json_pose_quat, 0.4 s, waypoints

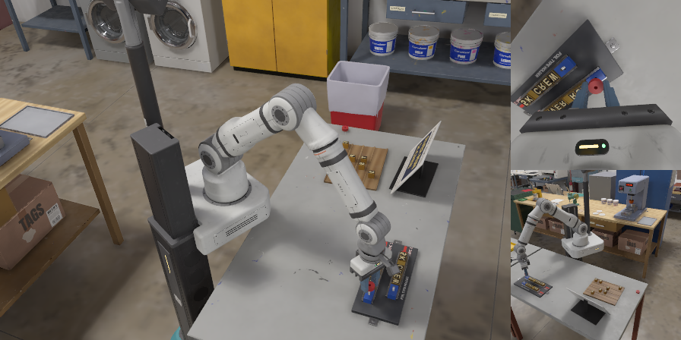R 162 -545 71, 0 -1 -100, -100 7 0, 27. Base. Camera -589 -1168 1244, 44 66 -61, 79 -60 -9
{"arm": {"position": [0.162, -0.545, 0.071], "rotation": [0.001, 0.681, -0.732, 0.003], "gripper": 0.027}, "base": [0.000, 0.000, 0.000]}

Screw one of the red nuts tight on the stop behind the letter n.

{"arm": {"position": [0.163, -0.544, 0.064], "gripper": 0.018}}
